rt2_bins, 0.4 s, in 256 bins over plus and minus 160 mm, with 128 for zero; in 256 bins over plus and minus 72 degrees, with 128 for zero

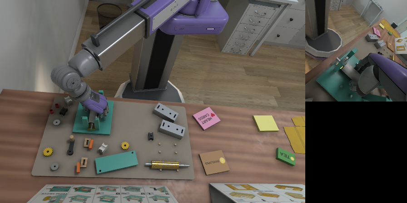R 433 -459 48, -4 -21 -98, 9 97 -21, 28, tips 15 27 122, 22 70 123, 3 69 123, -12 68 120, -27 67 108. Base. Camera 885 -457 766, -52 28 -81, 23 96 18

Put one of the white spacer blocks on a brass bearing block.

0 128 128 133 128 128 128 144 128 126 129 128 130 128 129 130 128 128 130 128 128 133 127 128 128 128
